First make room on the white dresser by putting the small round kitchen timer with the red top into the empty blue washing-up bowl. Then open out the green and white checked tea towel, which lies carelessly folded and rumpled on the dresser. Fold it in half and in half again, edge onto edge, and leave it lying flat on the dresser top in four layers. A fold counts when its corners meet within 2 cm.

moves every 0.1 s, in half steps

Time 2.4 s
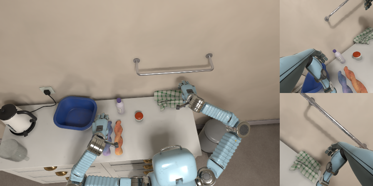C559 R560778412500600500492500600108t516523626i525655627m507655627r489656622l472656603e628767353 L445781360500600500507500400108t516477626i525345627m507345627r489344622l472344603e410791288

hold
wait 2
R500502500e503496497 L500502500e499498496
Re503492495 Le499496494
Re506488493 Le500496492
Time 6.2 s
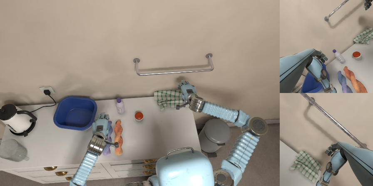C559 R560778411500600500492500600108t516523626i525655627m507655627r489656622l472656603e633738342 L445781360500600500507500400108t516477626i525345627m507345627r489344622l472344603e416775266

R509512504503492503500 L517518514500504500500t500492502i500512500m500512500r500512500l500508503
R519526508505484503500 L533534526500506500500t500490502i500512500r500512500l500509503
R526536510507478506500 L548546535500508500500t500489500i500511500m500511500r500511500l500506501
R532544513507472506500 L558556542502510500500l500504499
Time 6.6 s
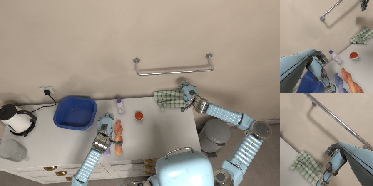C559 R563783413497600503481496598108t516523626i525655627m507655627r489656622l472656603e639741337 L451788365500600499503499400094t516467628i525357627m506357627r489357622l472353607e417777271

R533548516509470506500 L563562547502512500500
R535550516511468506500 L565566549500514498500
R537552516510468508500 L565566549500514498500t500497499
R538552514508468508500 L567564547502512500500t500502500
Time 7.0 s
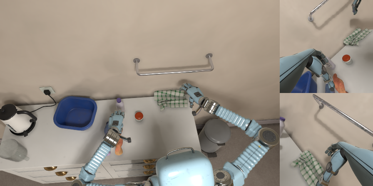C559 R570794417491599509459488590108t516523626i525655627m507655627r489656622l472656603e646745328 L465803375500600499493499400088t516464627i525360628m506359627r489359622l472356606e421785281

R534550514509468506500 L565562547502512500500t500499500i500502500m500502500
R530538513509476506500e503484497 L553552540502510498500i500501500m500501500
R524530511507482506500e500492500 L538540531502508498500t500495500i500502500m500501500
R520524511505484503500 L533534526500508498500t500499500i500499500m500499500
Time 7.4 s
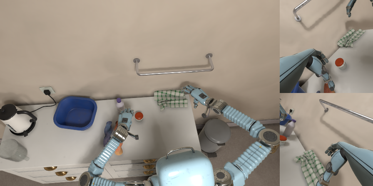C559 R576802420485598512444482580108t516523626i525655627m507655627r489656622l472656603e647744327 L476813384500600500487500401086t516463627i525361627m506361627r489359622l472356606e428792290

R520528511505484503500 L535534528500506500500
R526536514507478504500 L539540545502506500500t500501500
R531544515509472504500 L542546560
R533548516511470506500 L538542568500502500500
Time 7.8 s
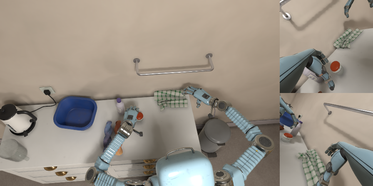C559 R582811423480597514431476568108t516523626i525655627m507655627r489656622l472656603e646763325 L485823394500600500482500402086t516462627i525360628m506360627r489359622l472356606e435797298

R533550516511470506500 L532534568
R531548515509472506500 L521524554
R528542514509474504500 L511514535
R520530511508480502500 L504506517502500498500
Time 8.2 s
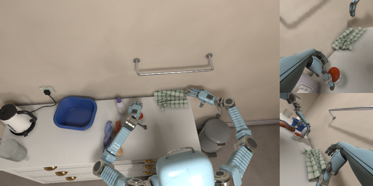C559 R588821426471594516420467549108t516523626i525655627m507655627r489656622l472656603e635777331 L490829406500600499481499402086t516462627i525360628m506360627r489359622l472356606e443799307

R511518506504488501500
R505506503
hold
hold
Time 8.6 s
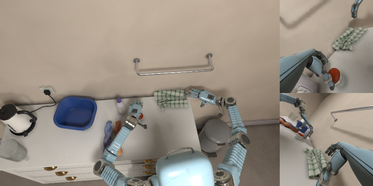C559 R590823427469594516417465544108t516523626i525655627m507655627r489656622l472656603e629777336 L491829406500600500481500402086t516462627i525360628m506360627r489359622l472356606e443799307

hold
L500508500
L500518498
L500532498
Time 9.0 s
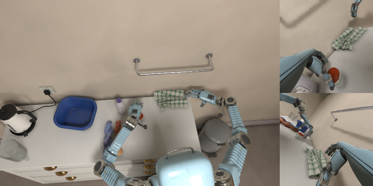C559 R590823427470594516417466544108t516523626i525655627m507655627r489656622l472656603e630777336 L491831406500600500481500402086t516462627i525360628m506360627r489359622l472356606e444800307

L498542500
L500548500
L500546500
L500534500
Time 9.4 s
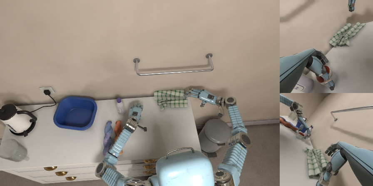C559 R590823427470594516417466544108t516523626i525655627m507655627r489656622l472656603e630777336 L490841406500600500481500402086t516462627i525360628m506360627r489359622l472356606e446803304

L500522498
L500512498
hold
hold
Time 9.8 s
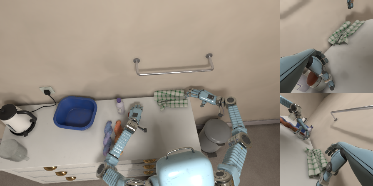C559 R590823427470594516417466544108t516523626i525655627m507655627r489656622l472656603e630777336 L491844406500600500481500402086t516462627i525360628m506360627r489359622l472356606e447804303

hold
hold
L494498501501502504500
L487498503502504509500
L476500505505508515500
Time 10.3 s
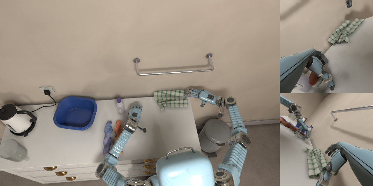C559 R590823427470594516417466544108t516523626i525655627m507655627r489656622l472656603e630777336 L488844407495600501479500402086t516462627i525360628m506360627r489359622l472356606e446803304

L468500507505510522500
L463500508507512524500
L466500507505512524500
L474500505504508517500
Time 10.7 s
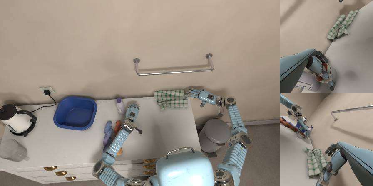C559 R590823427470594516417466544108t516523626i525655627m507655627r489656622l472656603e630777336 L481844409480598506471500404086t516462627i525360628m506360627r489359622l472356606e442800304

L485500503504504511500
L491500502
hold
hold
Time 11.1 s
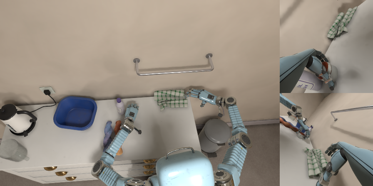C559 R590823427470594516417466544108t516523626i525655627m507655627r489656622l472656603e630777336 L479844409475597508469500405086t516462627i525360628m506360627r489359622l472356606e441799304

hold
Lt500488501i500512500m500512500r500512500l500512500
hold
Lt500502500i500512500m500512500r500512500l500512500
Lt500502500i500499500m500499500r500504500l500504500
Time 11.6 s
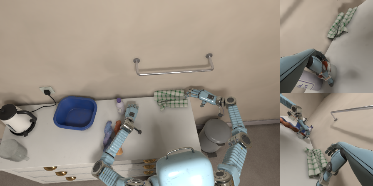C559 R590823427470594516417466544108t516523626i525655627m507655627r489656622l472656603e630777336 L479844409476597508470500405067t516454628i525372627m506370627r489371622l473369606e441799304

Lt500497500i500499500m500499500r500502500
Lt500489501i500502500m500501500r500501500l500501500
Lt500488501i500506500
hold
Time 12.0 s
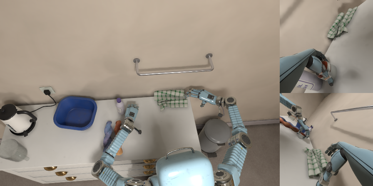C559 R590823427470594516417466544108t516523626i525655627m507655627r489656622l472656603e630777336 L479844409476597508469500405063t516450629i525372628m506370627r489373622l473371606e441799304

Lt500492500i499507500m500506500r500503500l500502500
hold
Li499508500m500507500l500502500
hold
hold
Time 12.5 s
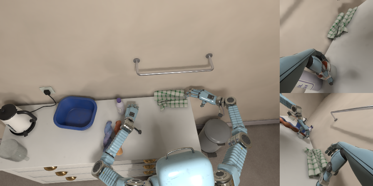C559 R590823427470594516417466544108t516523626i525655627m507655627r489656622l472656603e630777336 L479844409476597508470501405061t516449629i525373628m506370628r489375623l473373606e441799304

L499490494m500506499
L501474486
L506450475
L506430464
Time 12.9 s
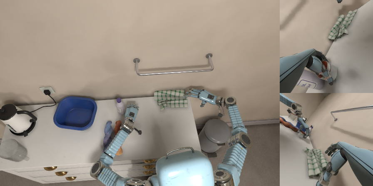C559 R590823427470594516417466544108t516523626i525655627m507655627r489656622l472656603e630777336 L479839406476597508470501405061t516449629i525373628m506371628r489375623l473373606e439798303

L499418457
L488416452
L470424448498488502500
L452436447498474502500
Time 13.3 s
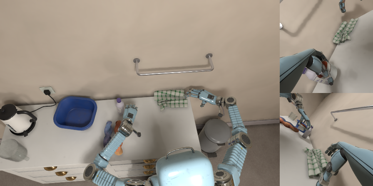C559 R590823427470594516417466544108t516523626i525655627m507655627r489656622l472656603e629777336 L478823398475597508471501404061t516449629i525373628m506371628r489375623l473373606e432793298

L436448447500468500500
L424458446500466500500
L416464455498464500500
L411466466498464502500
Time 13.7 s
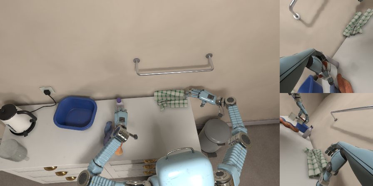C559 R590823427470594516417466544108t516523626i525655627m507655627r489656622l472656603e629777336 L461812385475597501498501400061t516449629i525373628m506371628r489375623l473373606e426789290

L406470481500466502500
L403474495500470502500
L399482511500474502500
L398486525500476500500
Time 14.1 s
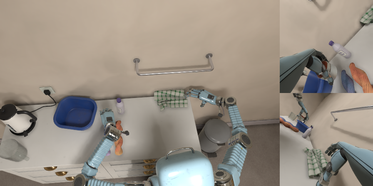C559 R590823427470594516417466544108t516523626i525655627m507655627r489656622l472656603e630777336 L440807383475597495520500402061t516449629i525373628m506371628r489375623l473373606e422785286

L400488535500478500500
L403488540500480502500
L403488540502480502500
L403490540502480502500
